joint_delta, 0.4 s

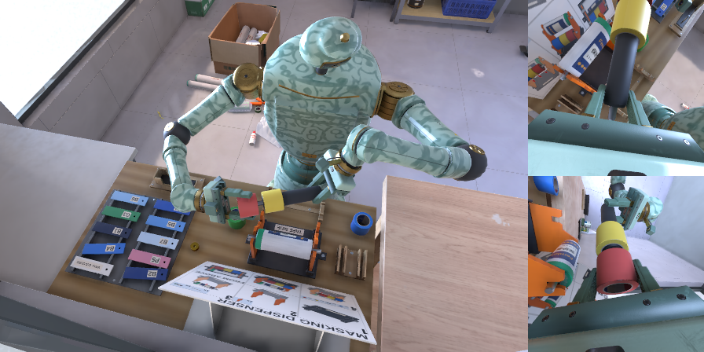R joints 73 48 -56 90 -26 62 137, 576 -119 211, 4 97 24, -44 -20 87, 58. L joints 116 37 -73 113 -109 94 -13, 495 48 209, 21 -45 -87, -91 -42 0, 36. Torso joints 193. Base. Camera 967 43 956, -55 -16 -82, -24 97 -3

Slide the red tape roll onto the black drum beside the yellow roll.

R491492496547510438517490 L499501501501500498501490 B500500500
